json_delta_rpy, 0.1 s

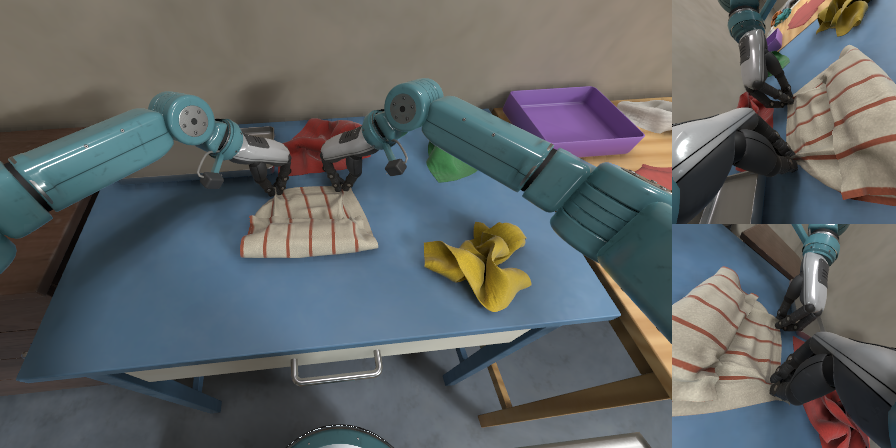R 608 -60 795, 1 1 -100, 42 91 1, 0, tips 15 36 125, 23 48 125, 4 48 125. L 608 68 796, 1 -1 -100, -42 91 -1, 0, tips 14 -37 126, 19 -50 125, 4 -48 126. Base. Head -6 54. Camera 177 -7 1262, 58 -6 -81, -10 -99 0

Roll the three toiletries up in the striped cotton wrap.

{"right": {"position": {"x": -0.3, "y": 0.0, "z": 1.6}}, "left": {"position": {"x": -0.3, "y": 0.8, "z": 1.9}}}
